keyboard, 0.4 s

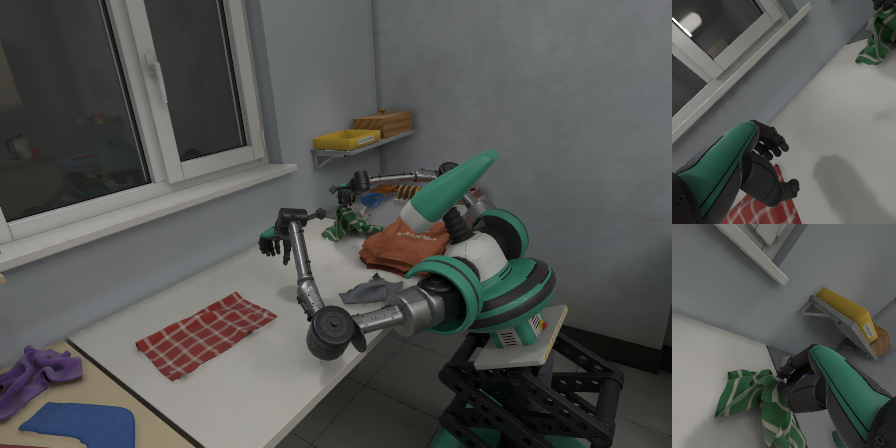R -14 506 1569, -13 92 38, -31 -40 86, 0, tips 16 49 120, 23 59 126, 4 52 123, -13 51 121, -28 53 109. L -218 512 1146, -14 97 19, 54 24 -81, 43, tips 15 -18 124, 21 -76 125, 4 -76 125, -13 -77 121, -28 -79 109. Base. Camera 1442, -3 35 94, 100 9 0

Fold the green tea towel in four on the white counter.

R> a18 r65 s16 i7 q10 j4 index 0 -1 0 middle 1 -1 0 ring 0 -1 0 little 0 -2 0
